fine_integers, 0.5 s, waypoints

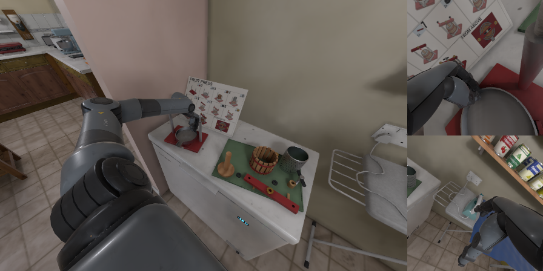R 467 -413 365, 0 0 -100, 100 0 0, 96, tips 17 -13 122, 29 106 123, 6 107 125, -18 107 121. L 552 533 40, -23 -4 -97, -97 1 23, 0, tips 17 -42 123, 24 -53 124, 6 -54 124, -13 -47 120. Base. Head 42 43. Camera 112 55 593, 54 48 -69, 67 -75 0
46655,-41318,36455,-22217,-22210,2,9600,1683,-1270,12193,2906,10595,12350,560,10699,12461,-1797,10678,12108,55205,53301,3960,20725,-20873,-2020,0,1683,-4154,12285,2407,-5343,12406,560,-5354,12384,-1258,-4694,11986,0,0,0,7280,7560

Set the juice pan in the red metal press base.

46656,-41358,36439,-22215,-22210,0,9600,1682,-1266,12195,2905,10593,12351,560,10697,12462,-1797,10676,12109,55204,53299,3715,20738,-20869,-2036,0,1681,-4053,12285,2406,-5235,12401,560,-5244,12374,-1258,-4590,11982,0,0,0,7270,7560
